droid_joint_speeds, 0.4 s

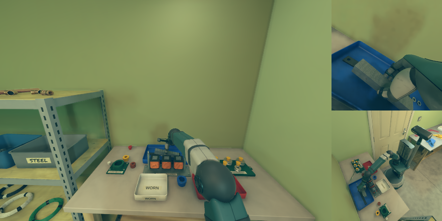R joints -15 34 69 38 21, 733 203 919, 1 22 -97, 100 -3 0, 24, tips 15 29 124, 21 68 126, 4 69 126. Torso joints 423. Camera 35 177 1423, 96 4 -26, 4 -100 0

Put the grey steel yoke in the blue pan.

[0.00, 0.03, 0.10, -0.14, 0.00, 0.90, 0.000, 0.000, 0.000, 0.000, 0.000, 0.000, 0.000, 0.000, 0.000, 0.000]
